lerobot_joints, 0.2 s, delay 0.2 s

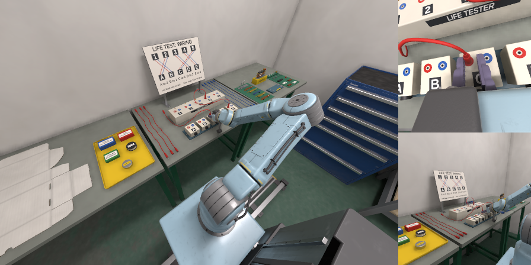R joints 92 60 59 122 -13 -20 -43, 503 -328 912, 87 -1 -49, -1 -100 0, 21. Torso joints 512. Base. Camera 3 138 1498, 54 -40 -74, -60 -80 0
{"j1.pos": 92.0, "j2.pos": 60.4, "j3.pos": 59.0, "j4.pos": 121.8, "j5.pos": -13.0, "j6.pos": -19.8, "j7.pos": -43.4, "grip.pos": 29, "t1.pos": 512.4, "forward.pos": 0.0, "left.pos": 0.0, "turn_left.pos": 0.0}

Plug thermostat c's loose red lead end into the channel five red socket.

{"j1.pos": 96.4, "j2.pos": 55.1, "j3.pos": 63.6, "j4.pos": 124.1, "j5.pos": -13.0, "j6.pos": -16.0, "j7.pos": -41.6, "grip.pos": 29, "t1.pos": 512.4, "forward.pos": 0.0, "left.pos": -0.2, "turn_left.pos": 0.0}
